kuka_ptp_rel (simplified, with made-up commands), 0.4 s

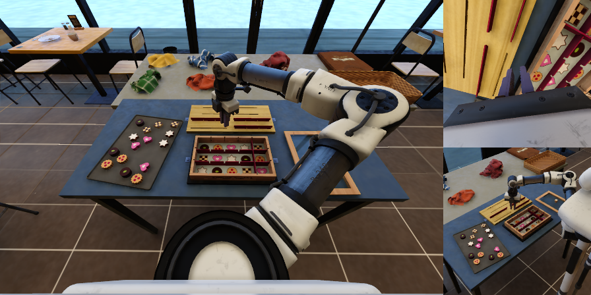R joints 54 108 -92 104 -73 84 104, 730 -12 66, 0 -1 -100, -82 -57 0, 15. Torso joints 591. Base. Head 0 52. Camera 245 0 510, 62 0 -78, 0 -100 0

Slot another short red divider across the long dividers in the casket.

PTP_REL {A1 -13.65, A2 -0.74, A3 -4.68, A4 -14.85, A5 0.58, A6 0.21, A7 23.88}
SET_torso({t1 0.8})
